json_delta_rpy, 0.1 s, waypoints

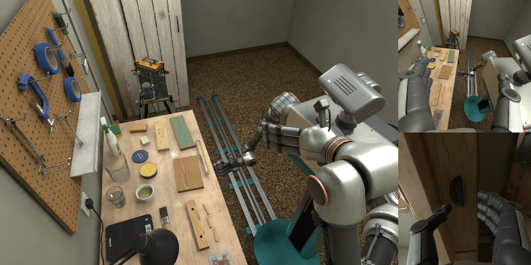R 298 -480 28, 98 -17 -5, -5 1 -100, 50, tips 0 -35 145, 23 33 146, 0 33 146, -23 32 146. L 350 58 879, -15 -89 -43, -99 15 3, 126, tips 0 76 145, 23 -74 147, 0 -74 147, -23 -74 147. Base. Camera 723 381 1318, -25 -66 -71, -92 40 -4

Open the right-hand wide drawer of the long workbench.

{"right": {"position": {"x": 49.8, "y": -10.8, "z": 10.0}, "grip": 0.40, "thumb": {"thumb_x": 0.0, "thumb_y": -0.4, "thumb_z": 0.1}, "index": {"index_x": 0.0, "index_y": -0.1, "index_z": 0.0}, "middle": {"middle_x": 0.0, "middle_y": -0.1, "middle_z": 0.0}, "ring": {"ring_x": 0.0, "ring_y": 0.2, "ring_z": 0.0}}, "left": {"position": {"x": 0.3, "y": 0.1, "z": 0.0}}, "base": {"forward": -0.1, "left": 0.1, "turn_left": 0.0}}
